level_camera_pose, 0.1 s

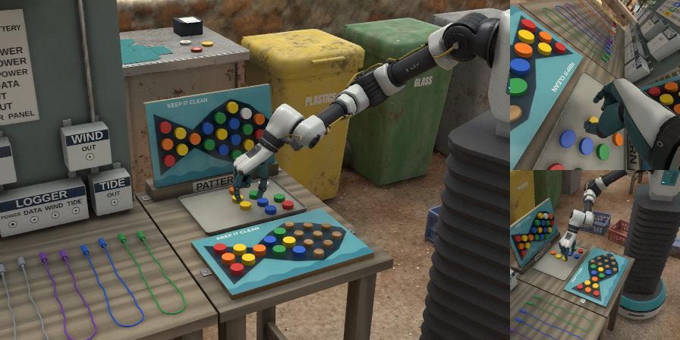R -11 789 1474, -4 100 -2, -92 -4 -40, 28, tips 15 17 124, 15 76 126, 6 43 74, -10 40 66, -22 39 60. Base. Camera 850, 0 44 90, 100 -1 0
R497697619496600498408496460028t500500500i500500500m500500500r500500500l500500500 B500500500

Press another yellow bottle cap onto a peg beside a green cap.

R492698631499600499408498461028
